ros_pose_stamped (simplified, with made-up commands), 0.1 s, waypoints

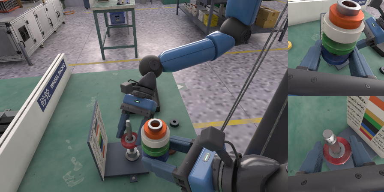R 518 -157 108, 61 43 -67, 58 -82 0, 54. L 512 -13 209, 40 -85 -34, -90 -43 0, 55. Camera 634 171 531, -36 -70 -62, -87 49 -4
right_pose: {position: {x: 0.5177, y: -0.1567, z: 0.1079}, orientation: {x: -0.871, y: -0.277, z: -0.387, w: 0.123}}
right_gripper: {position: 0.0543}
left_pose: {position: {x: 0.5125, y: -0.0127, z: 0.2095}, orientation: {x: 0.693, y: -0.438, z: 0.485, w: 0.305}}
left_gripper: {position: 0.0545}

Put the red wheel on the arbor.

right_pose: {position: {x: 0.5170, y: -0.1568, z: 0.0699}, orientation: {x: -0.871, y: -0.277, z: -0.386, w: 0.122}}
right_gripper: {position: 0.0444}
left_pose: {position: {x: 0.5121, y: -0.0126, z: 0.2103}, orientation: {x: 0.692, y: -0.439, z: 0.487, w: 0.303}}
left_gripper: {position: 0.0448}
